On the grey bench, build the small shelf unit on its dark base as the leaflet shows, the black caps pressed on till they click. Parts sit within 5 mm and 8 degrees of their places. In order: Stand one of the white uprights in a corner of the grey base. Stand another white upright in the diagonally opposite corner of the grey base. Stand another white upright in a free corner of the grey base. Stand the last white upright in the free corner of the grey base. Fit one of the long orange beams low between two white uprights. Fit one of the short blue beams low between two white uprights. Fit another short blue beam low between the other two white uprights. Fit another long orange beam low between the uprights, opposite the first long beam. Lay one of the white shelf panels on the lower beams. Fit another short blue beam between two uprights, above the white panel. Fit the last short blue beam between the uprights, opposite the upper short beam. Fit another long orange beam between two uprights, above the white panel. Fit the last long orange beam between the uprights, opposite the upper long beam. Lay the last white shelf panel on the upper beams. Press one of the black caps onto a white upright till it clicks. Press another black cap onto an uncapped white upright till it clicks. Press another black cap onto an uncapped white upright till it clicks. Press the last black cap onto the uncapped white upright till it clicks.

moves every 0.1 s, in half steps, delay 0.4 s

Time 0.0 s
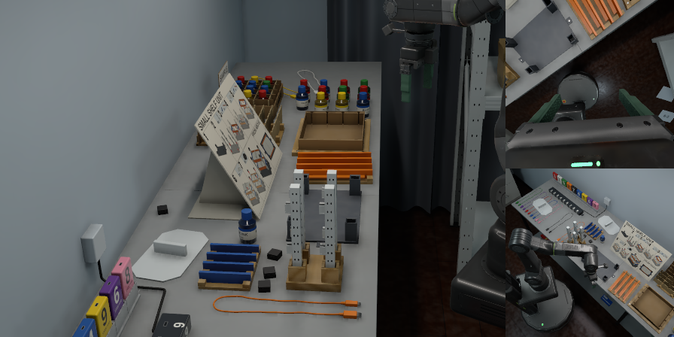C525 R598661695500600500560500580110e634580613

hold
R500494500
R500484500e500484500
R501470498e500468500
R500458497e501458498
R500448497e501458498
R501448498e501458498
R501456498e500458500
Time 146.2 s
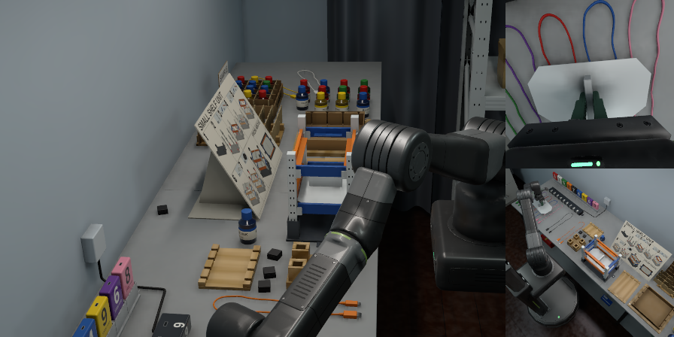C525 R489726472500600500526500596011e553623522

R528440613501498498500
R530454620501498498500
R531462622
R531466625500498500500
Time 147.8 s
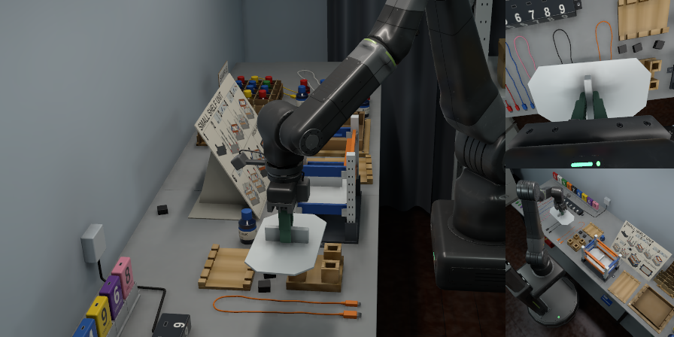C525 R511682564500600499522501598011e577561578

R530472627
R529476626503498500500
R529480626
R527482627
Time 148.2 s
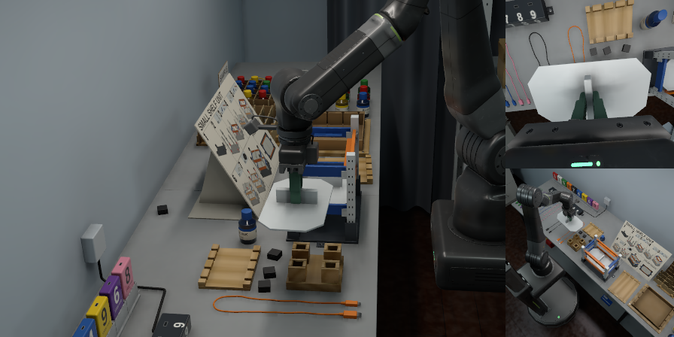C525 R517676587500600499520501598011e586556591

R529484628501498498500
R529488628
R529492628502498501500
R529496628
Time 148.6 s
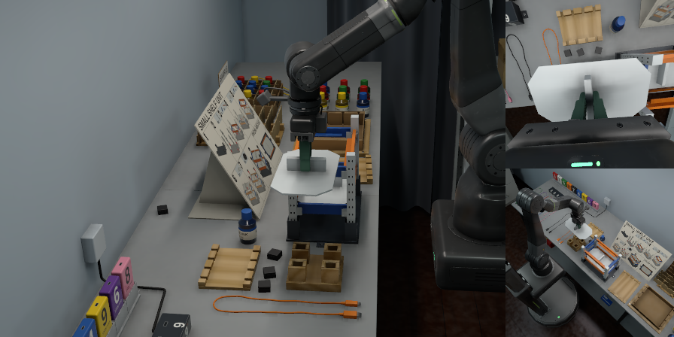C525 R524671618500600499519501598011e593553600

R528498630503498500500
R528504630
R525510623501498498500
R521526595
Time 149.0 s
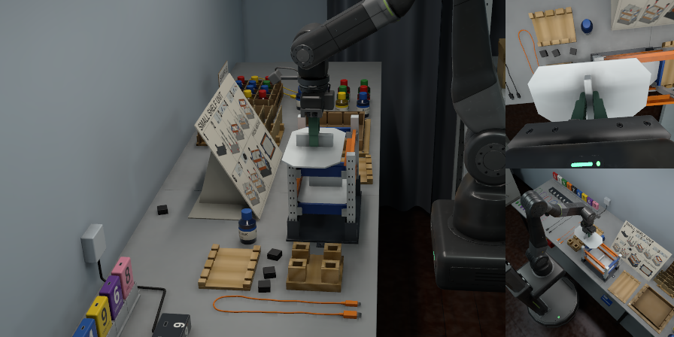C525 R531669645499600499518501598011e594553607

R514542564
R507548532
R502542511502498501500
R500524500
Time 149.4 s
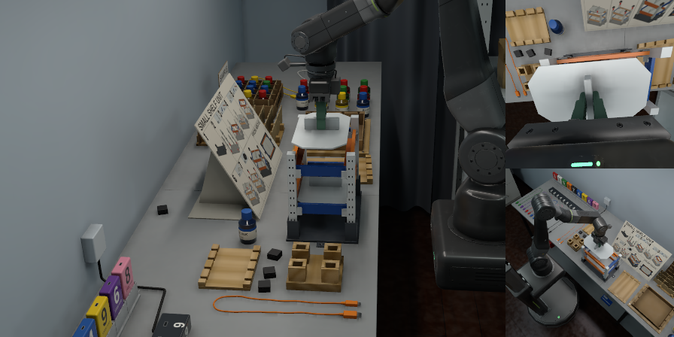C525 R536670669500600499517501599011e590555618

hold
hold
R501498498
hold
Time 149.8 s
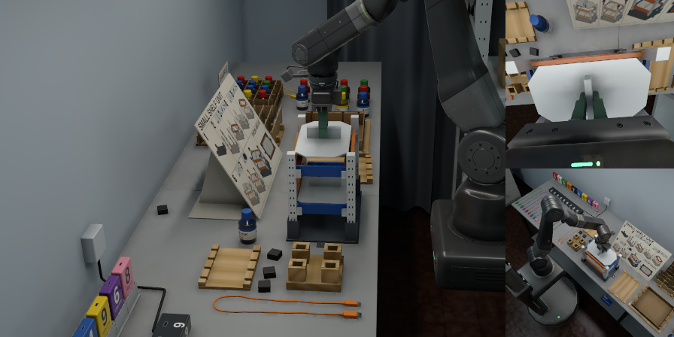C525 R538680678500600500516500599011e584559625

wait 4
R501502496499502509500
R500506493497502515500
R502508494497500510500
R502508497
R504506501
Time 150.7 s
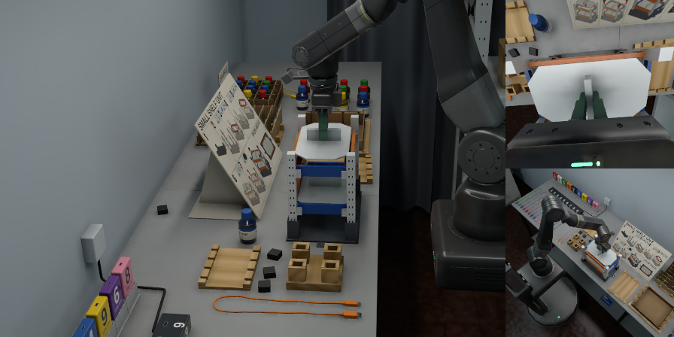C525 R538681678499600500516500599011e583559626

R508502503
R506506502501500496500
R503512500504500491500
R498514496504500491500
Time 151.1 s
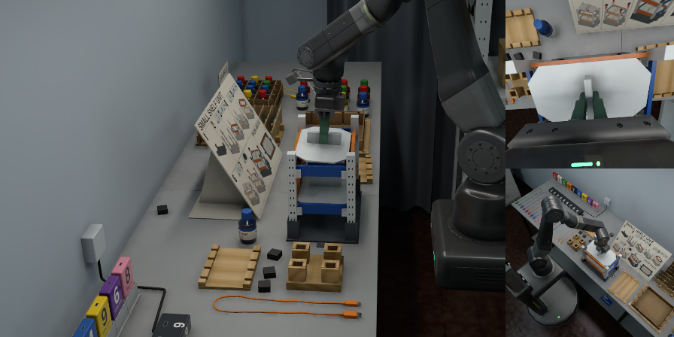C525 R538683677493600498516503599011e584559626

R496512495503500492500
R498510496501500496500
R500506497
R501502498
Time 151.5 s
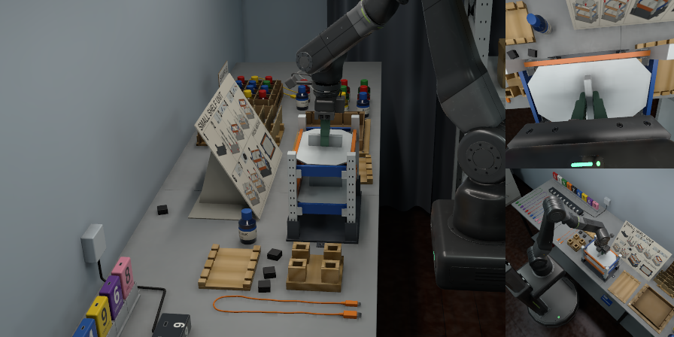C525 R539685677497600500516501599011e582560627

hold
hold
R501502498500500500521
hold
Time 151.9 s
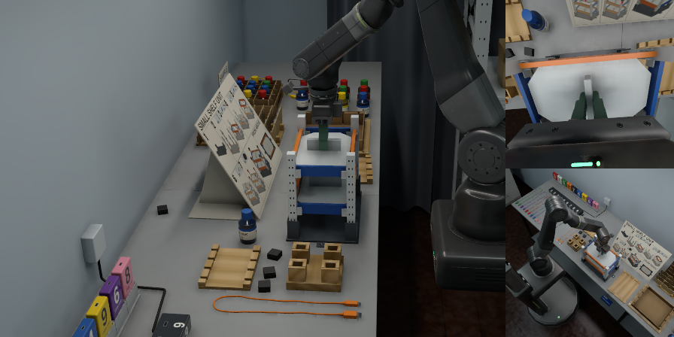C525 R538687677500600500516500599011e579561628

hold
hold
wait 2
R502488497
R502468497
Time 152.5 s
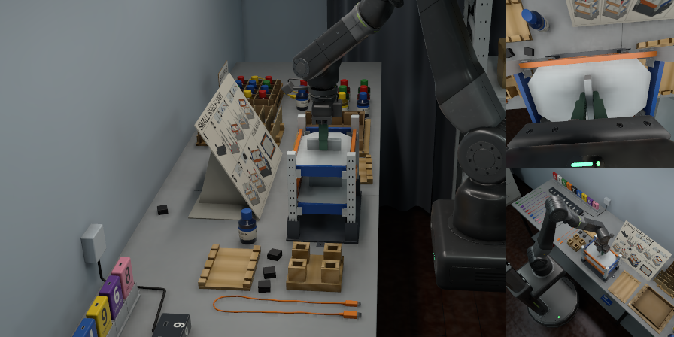C525 R538687677500600500516500599022e579561628

R501440498500502500500
R500408497500504500500
R493396485500506500515
R484408471500508500500
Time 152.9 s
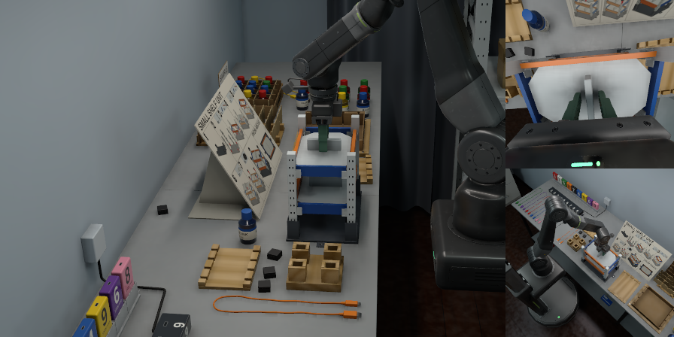C525 R538686677500600500516500599032e580561628

R469440451500508500500
R452476429500508500500
R441506414500508500500
R435522405500508500500
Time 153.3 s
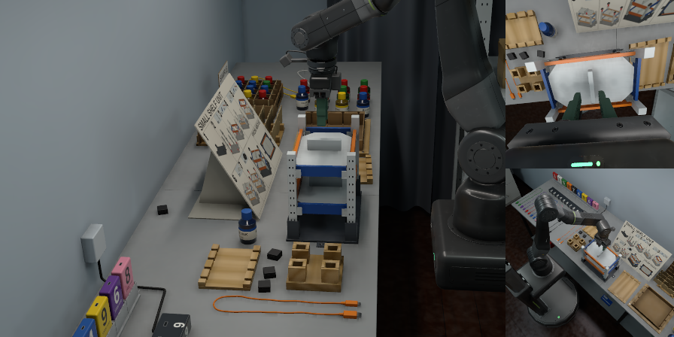C525 R537669676500600500519500598032e589556621

R433532404500510500500
R433540404500510500500
R439554410499510502500
R446570417497510500500
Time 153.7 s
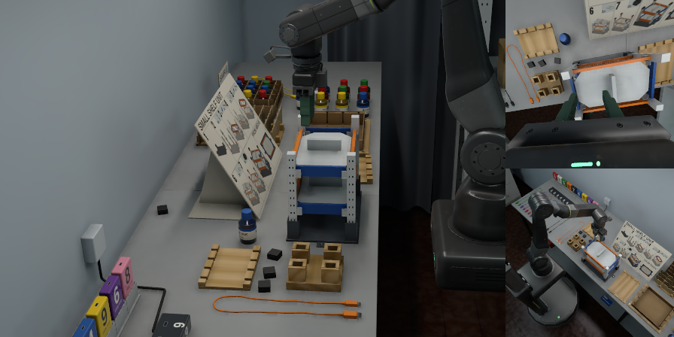C525 R526663660500600501526499597047e590555614

R454588433497510500500
R464604450499510502500
R478614465499510502500
R488620479499508502500
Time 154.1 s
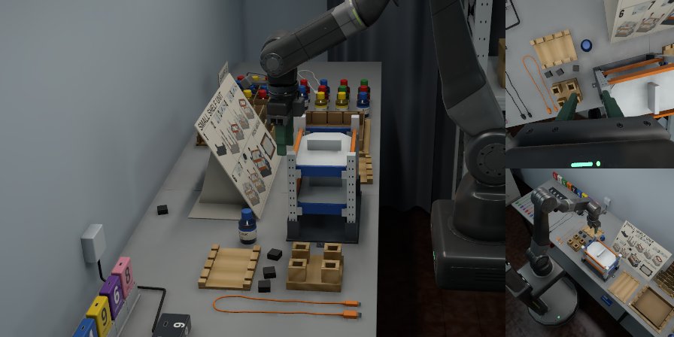C525 R513671642500600501532499595047e580558609

R495622489499508502500
R498618496500508500500
R503600500502506501500
R503570500500504503500
